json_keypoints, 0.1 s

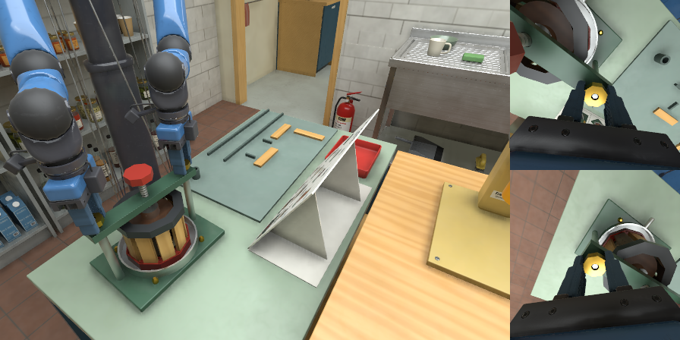R 669 -234 1006, 0 0 -100, -89 46 0, 32. L 595 -18 1004, 0 0 -100, -74 68 0, 32. Base. Camera 1174 -204 1420, -66 45 -60, 57 82 -1
{"right": {"points": [668.9, -234.3, 1125.8, 691.9, -246.1, 1005.7, 645.2, -222.2, 1005.8]}, "left": {"points": [595.0, -17.3, 1124.4, 575.9, 0.1, 1004.3, 614.4, -35.4, 1004.5]}, "base": [0.0, 0.0, 0.000]}

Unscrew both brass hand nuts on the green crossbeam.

{"right": {"points": [670.0, -233.5, 1125.1, 691.7, -233.8, 1005.1, 647.6, -233.3, 1005.2]}, "left": {"points": [595.1, -18.9, 1124.8, 574.0, -11.5, 1004.9, 615.3, -25.0, 1004.7]}, "base": [0.0, 0.1, 0.000]}
